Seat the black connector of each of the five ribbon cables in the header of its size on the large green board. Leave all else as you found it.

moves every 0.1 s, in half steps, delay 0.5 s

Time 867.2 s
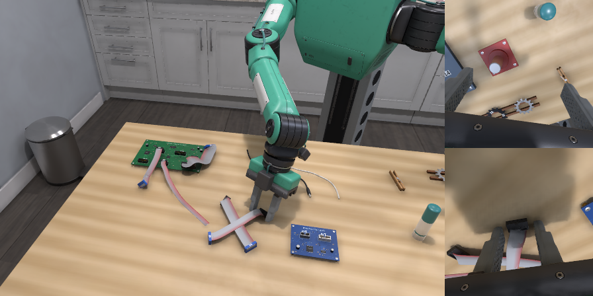C537 R521650380478595476574500433024e530588486 L629607375500600501429500571110e711573412

hold
R500476507
R501450509500504500500
R503420515500512500500
R506400523502522499500
R506394533502532496500
R505404545502538496500
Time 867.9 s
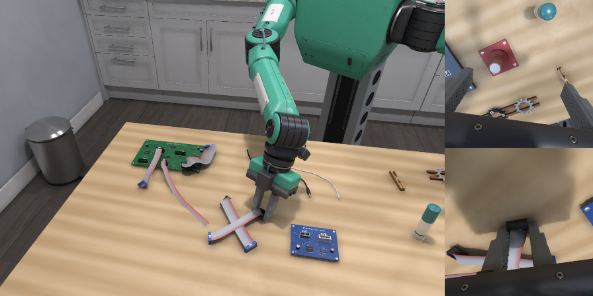C537 R521650380478595476574500433024e529587486 L629607375500600501429500571110e711573412

R504432568502540499500
R504468585503542500500
R507522579503544500500
R513572560500544500500
R515598538501542502500e503564500
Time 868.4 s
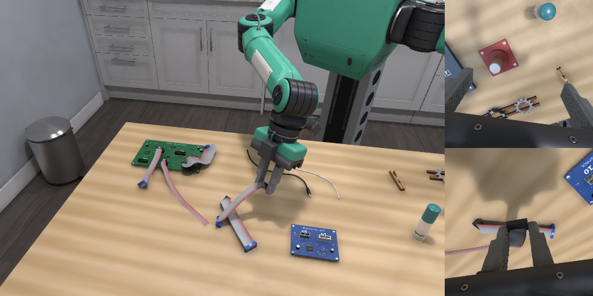C537 R523626385475595481559500419024e521574489 L629607375500600501429500571110e711573412

R513600522500538503500
R513584511500528503500
R509562506500516503500
R506540505
R503524505
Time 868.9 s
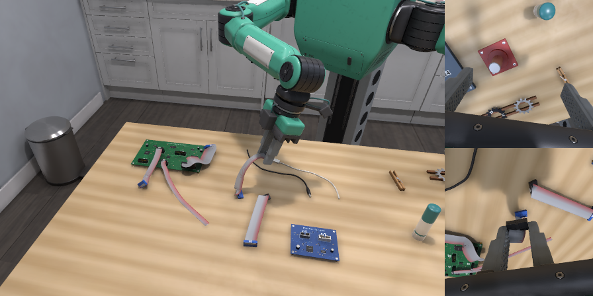C537 R525630403470595493522500402024e510580494 L629607375500600501429500571110e711573412

R501512504499500498500
R500504503
R501500502
R502500503500500500513
hold
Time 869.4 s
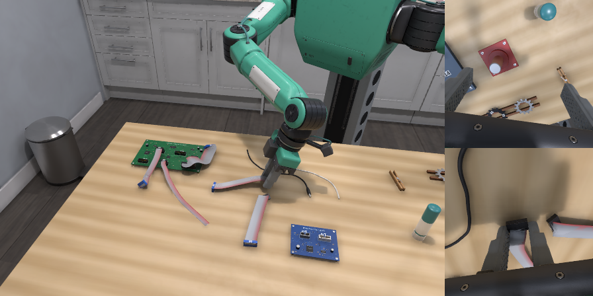C537 R527648405467594499504500400024e514588493 L629607375500600501429500571110e711573412

R500498503
hold
hold
R500496503500500490500
R500492503500500476500
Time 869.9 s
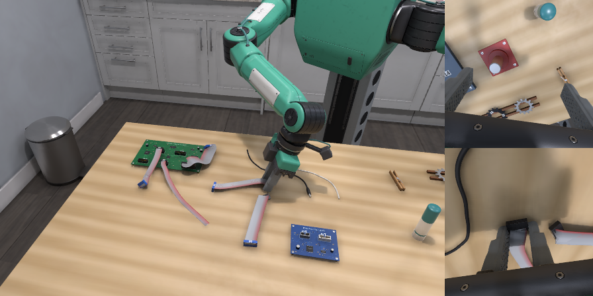C537 R527650405468595499504500400037e514589493 L629607375500600501429500571110e711573412

R501492504501500460500
R501492504501500450500
R502492503502500447500
R504492502501500446500
R504494502501500446500
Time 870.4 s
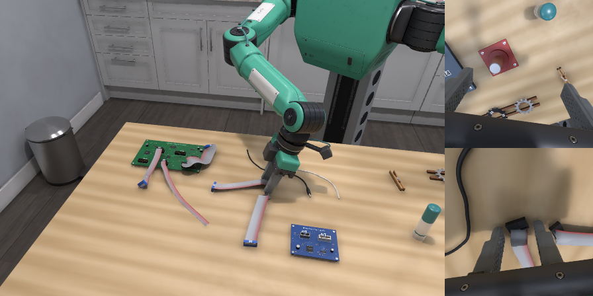C537 R527650405473596499504500400037e512589494 L629607375500600501429500571110e711573412

R505494504502500447500
R508496504500500456500
R505496504501500467500
R502496503500500483500
hold
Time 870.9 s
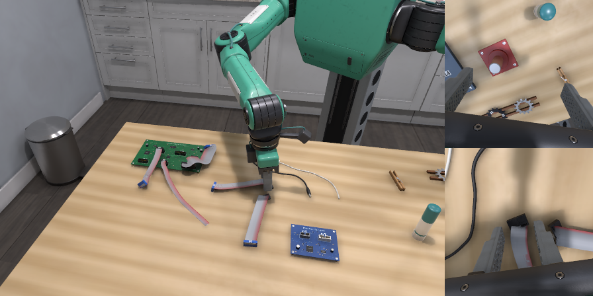C537 R528648405521598501504500400037e509595498 L629607375500600501429500571110e711573412

hold
R501498504500500500500
R501498504500500500497
R501502504500492497500
R501506504500486497500
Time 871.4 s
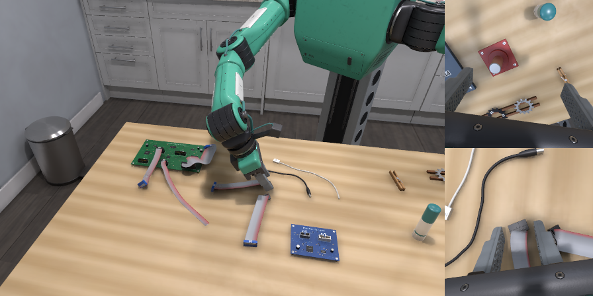C537 R529647405550587502504500400037e511598497 L629607375500600501429500571110e711573412

R502506503500486497500
R501506504502490499500
R501504504500496500500
R501502504498498501500
hold
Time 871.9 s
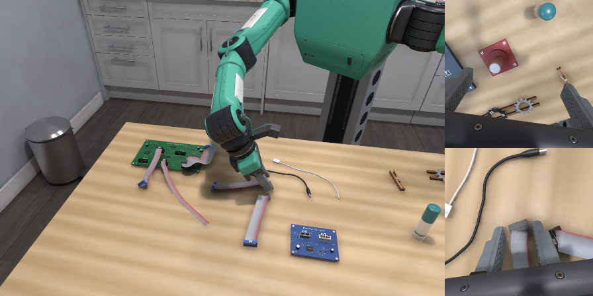C537 R529648405551586505510500400034e514597495 L629607375500600501429500571110e711573412

hold
hold
R500502507500500500487
hold
hold
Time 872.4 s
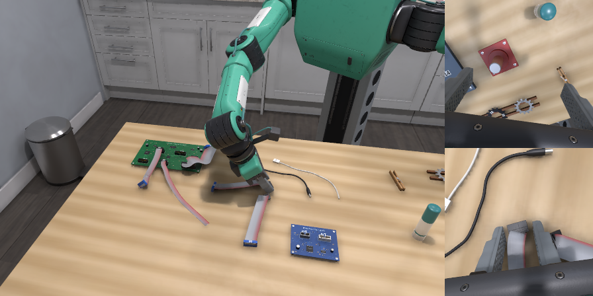C537 R529650405551586508515500401034e518595492 L629607375500600501429500571110e711573412

hold
hold
R501500504501500502496
hold
hold
R499492506498502514500
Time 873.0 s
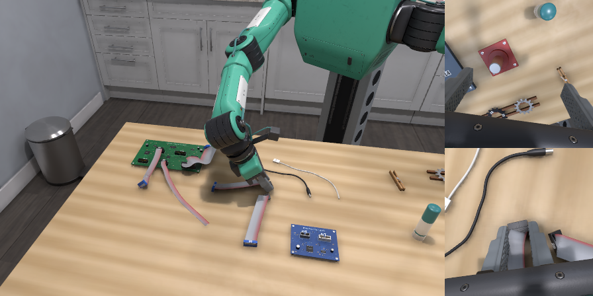C537 R529650405551585507515500401024e518595492 L629607375500600501429500571110e711573412

R500484507495502531500
R500482507494500543500
R502484506494500553500
R502486506492500557500
R499488506492500557500
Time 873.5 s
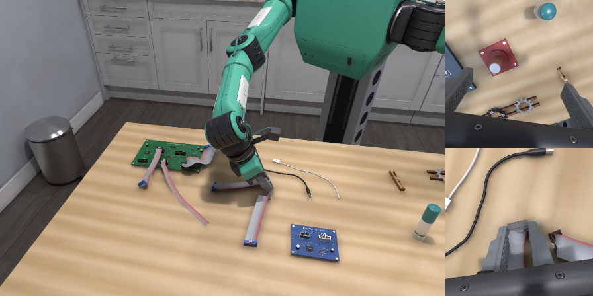C537 R529649405547588507514500401024e516596493 L629607375500600501429500571110e711573412

R496490508492500557500e506476491
R497490510493498559500e515480487
R497496510493500559500
R499500508492500557500
R499504508492500557500
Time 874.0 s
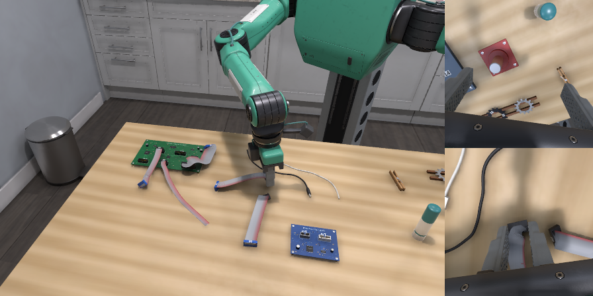C537 R529646406499600500514500401024e508590497 L630607375500600501429500571110e711573412

R499506506493500556500
R501510504495500548500
R501510504495500538500
R501508504496500525500
R501506504498500514500
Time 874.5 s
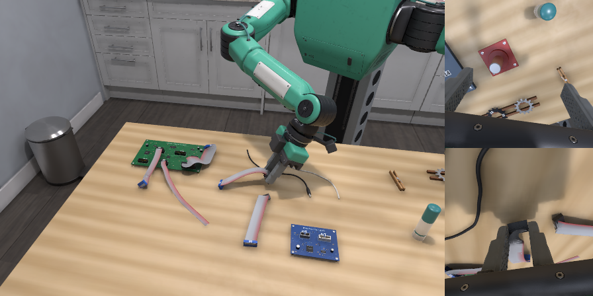C537 R528646407446584492514500401024e514585493 L629607375500600501429500571110e711573412

R500506503
hold
hold
hold
R504504502500500490500
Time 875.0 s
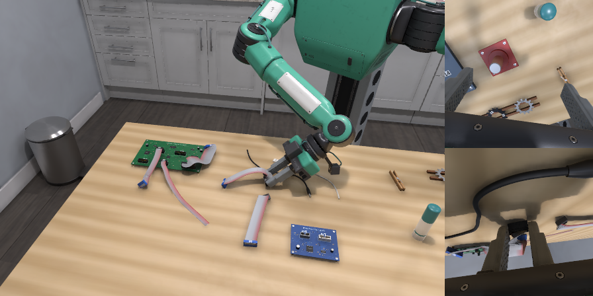C537 R528648408422562489514500401024e523585488 L629607375500600501429500571110e711573412

R510504503503500480500
R508504504506498467500
R506502505505498455500
R505502504507500451500
R504502502507500451500
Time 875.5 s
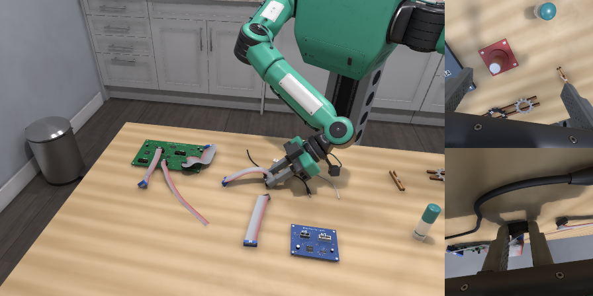C537 R528648408423563489514500401024e523585488 L629607375500600501429500571110e711573412

R504502502507500451500
R502502503507500451500
R502502503507500451500
R502502503506500449500
R502502503506500449500
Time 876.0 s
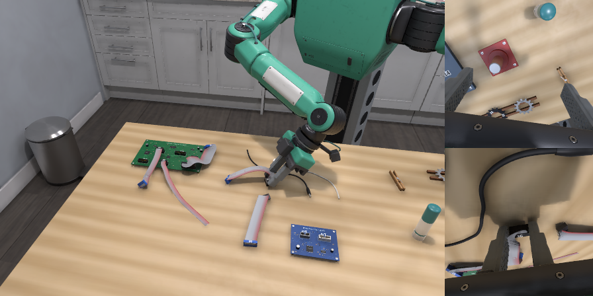C537 R530649408452587493515501401024e513586493 L629607375500600501429500571110e711573412

R502502503505500452500
R504502502505500452500
R504502502506500454500
R502502503504500470500
hold
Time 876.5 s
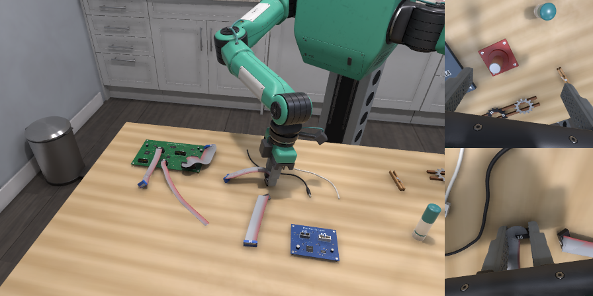C537 R530648408496600500515501401024e507591498 L629607375500600501429500571110e711573412

hold
R502486503500502500490
R501466504500504500500
R492442506500508500500
R483426510501516502500e488472501
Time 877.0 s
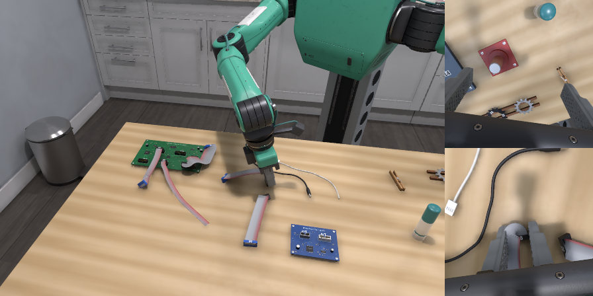C537 R530648408525597504515500401024e507595499 L629607375500600501429500571110e711573412

R466416517503530505500
R447412523506544508500
R429422531506552508500
R415438536503554508500
R406456540503554508500
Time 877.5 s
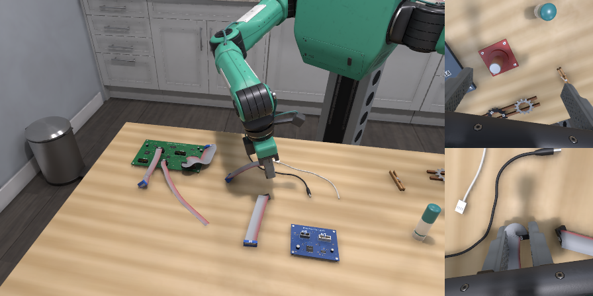C537 R529637409525597503508501400024e504591500 L629607375500600501429500571110e711573412

R402468542503554508500
R398480543502554506500
R398488543501556504500
R398496543501556504500
R397500541499554506500
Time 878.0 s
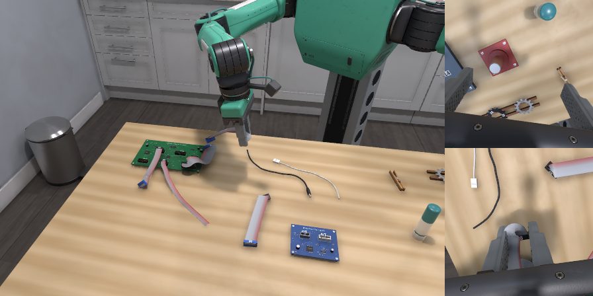C537 R508619417517598497460504409024e491582510 L629607375500600501429500571110e711573412

R396508540498554504500
R397514538497556502500
R397526534494556502500e481522535
R400536529494554502500
R411556516494554502500
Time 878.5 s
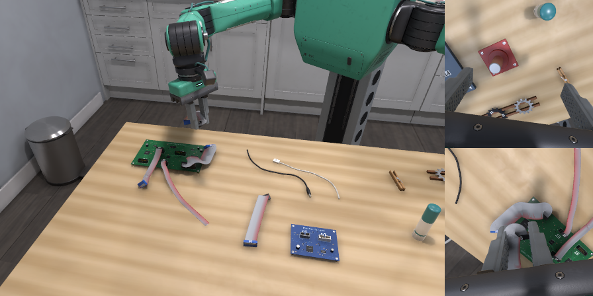C537 R479616427509599490418502442024e479580524 L629607375500600501429500571110e711573413

R424568507494554502500
R449568497493544500500
R474558491494530499500
R490540493497518500500
R497526495498508501500
